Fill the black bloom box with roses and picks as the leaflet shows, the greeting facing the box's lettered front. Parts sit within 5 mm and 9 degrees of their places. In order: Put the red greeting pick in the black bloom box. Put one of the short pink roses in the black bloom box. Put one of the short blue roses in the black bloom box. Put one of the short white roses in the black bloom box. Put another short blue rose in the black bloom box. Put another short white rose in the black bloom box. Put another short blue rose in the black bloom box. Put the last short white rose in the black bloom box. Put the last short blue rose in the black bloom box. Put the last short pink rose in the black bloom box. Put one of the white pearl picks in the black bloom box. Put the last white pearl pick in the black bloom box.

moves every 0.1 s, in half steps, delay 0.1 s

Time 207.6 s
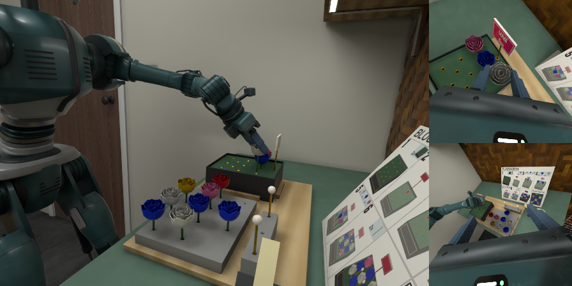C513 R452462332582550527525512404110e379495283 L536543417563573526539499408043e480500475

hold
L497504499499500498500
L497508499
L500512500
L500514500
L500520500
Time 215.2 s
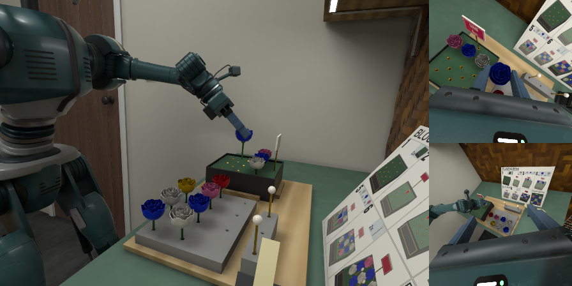C513 R452462332582550527525512404110e379495283 L523530403569573500504497400043e480495480

L522482597500478500500
L522482597499478498500
L525484594499478498500
L522488589499478498500
L520506581500480500500
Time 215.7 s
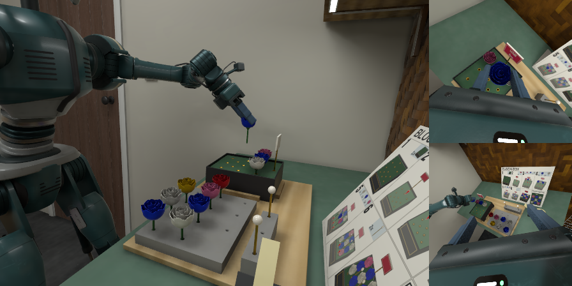C513 R452462332582550527525512404110e379495283 L530524433567572515526495404043e476492498

L516532569500484500500
L510562543500490500500
L504582519
L500572504500498500500
L498548501e499510498
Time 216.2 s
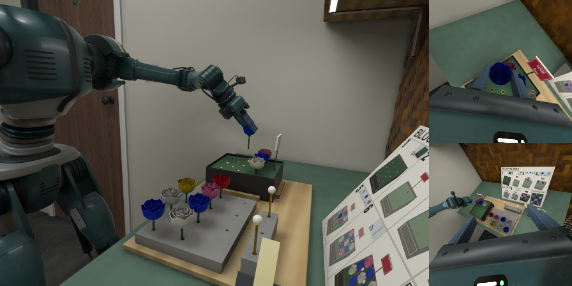C513 R452462332582550527525512404110e379495283 L534534448565572523538495408043e471497506

L497526499
hold
L500500500500500500500
hold
hold
L500500500
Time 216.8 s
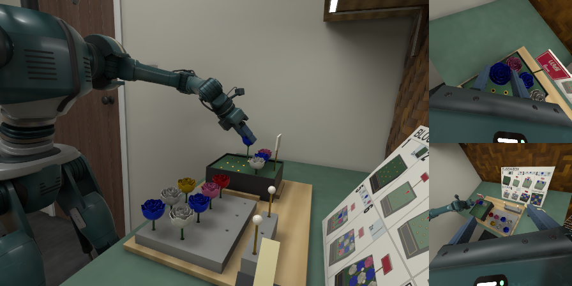C513 R452462332582550527525512404110e379495283 L534543448565572523539495408043e471498506

L502502499
L504504500499500498500
L505508502
L501512502
L500518500
L500522500
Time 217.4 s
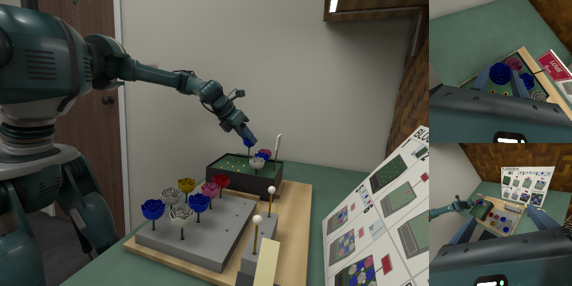C513 R452462332582550527525512404110e379495283 L534545448566572523539494408043e471499506

L500526500
L499528498
L499524498
L500518500
L498514501
